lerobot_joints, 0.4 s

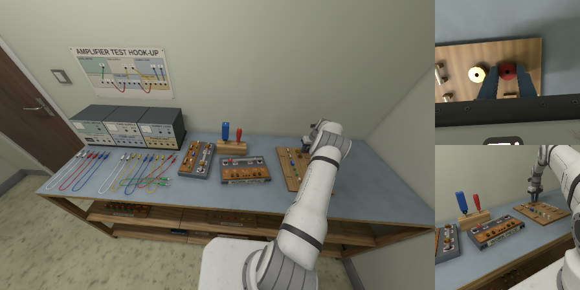R joints 30 67 48 5 58 -32, 728 -365 32, 14 0 -99, 0 -100 0, 27. Torso joints 531. Base. Camera 6 157 717, 73 6 -68, 9 -100 0
{"j1.pos": 29.8, "j2.pos": 66.8, "j3.pos": 48.0, "j4.pos": 4.8, "j5.pos": 58.4, "j6.pos": -32.3, "grip.pos": 25, "t1.pos": 530.6, "forward.pos": 0.0, "left.pos": 0.0, "turn_left.pos": 0.0}

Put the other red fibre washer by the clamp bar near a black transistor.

{"j1.pos": 29.8, "j2.pos": 65.3, "j3.pos": 47.9, "j4.pos": 4.7, "j5.pos": 60.0, "j6.pos": -32.1, "grip.pos": 19, "t1.pos": 530.7, "forward.pos": 0.0, "left.pos": 0.0, "turn_left.pos": 0.0}
